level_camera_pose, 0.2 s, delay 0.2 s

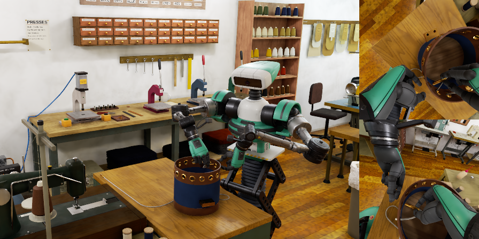R 141 658 1687, 28 92 28, 29 20 -94, 0, tips 15 36 124, 16 55 125, 6 45 63, -10 43 56, -22 42 51. L 218 660 1705, -56 46 69, -15 -88 46, 9, tips 15 -30 125, 15 -63 126, 7 -44 74, -10 -40 66, -21 -39 59. Base. Camera 1708, 0 25 97, 100 -2 0
R535665672528592528529520406000t500500500i500500500m500500500r500500500l500500500 L554665676444546569485412546009t500500500i500500500m500500500r500500500l500500500 B500500500

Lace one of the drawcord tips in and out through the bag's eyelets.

R535667672528592529538517409000t501510497i502490496r500499500 L554667678440546566479412542009t500501500i501500500
